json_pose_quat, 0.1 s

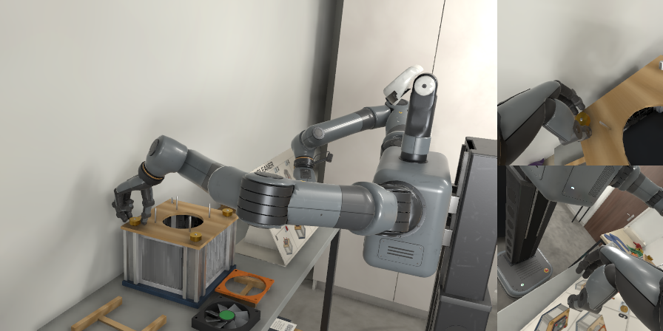R 336 -195 135, 0 0 -100, -34 94 0, 44, tips 17 16 123, 26 77 124, 6 77 124, -13 40 66. L 700 215 197, 0 0 -100, -100 6 0, 34, tips 17 -22 124, 26 -72 125, 6 -72 125, -13 -40 64. Base. Camera 61 1182 697, 32 -90 -29, -94 -35 6
{"right": {"position": [0.336, -0.195, 0.135], "rotation": [0.001, -0.171, 0.985, -0.001], "gripper": 0.044, "thumb": [0.017, 0.016, 0.123], "index": [0.026, 0.077, 0.124], "middle": [0.006, 0.077, 0.124], "ring": [-0.013, 0.040, 0.066]}, "left": {"position": [0.700, 0.215, 0.197], "rotation": [0.000, 0.687, -0.727, 0.002], "gripper": 0.034, "thumb": [0.017, -0.022, 0.124], "index": [0.026, -0.072, 0.125], "middle": [0.006, -0.072, 0.125], "ring": [-0.013, -0.040, 0.064]}, "base": [0.000, 0.000, 0.000]}

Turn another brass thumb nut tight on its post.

{"right": {"position": [0.336, -0.195, 0.136], "gripper": 0.045, "thumb": [0.016, 0.016, 0.123]}, "left": {"position": [0.702, 0.215, 0.197], "rotation": [0.000, 0.830, -0.557, 0.002], "thumb": [0.018, -0.021, 0.124], "ring": [-0.013, -0.040, 0.065]}}
